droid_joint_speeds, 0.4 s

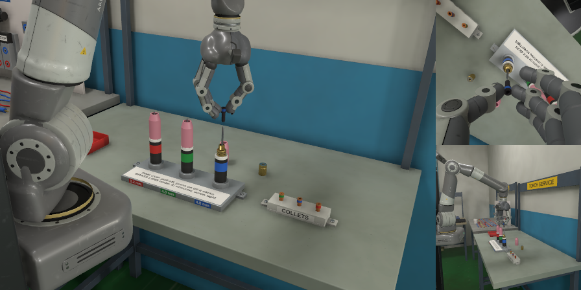R joints 50 12 58 111 -32 74 -148, 511 14 233, 0 0 -100, -77 64 0, 8, tips 0 -18 176, 30 25 178, 0 14 178, -30 25 178. Torso joints 716. Camera -243 -601 570, 70 58 -41, 65 -76 3

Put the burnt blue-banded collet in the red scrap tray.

[-0.14, -0.04, 0.08, -0.01, 0.02, 0.05, 0.06, 1.00, 0.000, 0.000, 0.000, 0.000, 0.000, 0.000, 0.000, 0.000, 0.000, 0.000, 0.000, 0.000, 0.000]
